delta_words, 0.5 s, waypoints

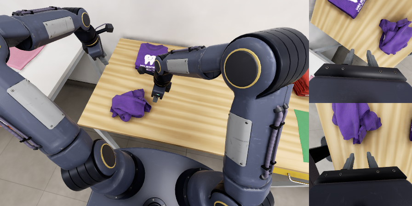R 8 598 384, -16 99 5, 22 -1 98, 39. L -233 507 534, 11 97 22, 30 18 -94, 38. Base. Head 12 60. Camera 1547, 0 87 50, 100 0 0

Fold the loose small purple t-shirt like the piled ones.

R left 8 down 1 near 2 tipnear 1 L left 8 up 1 tipnear 1 B500500500
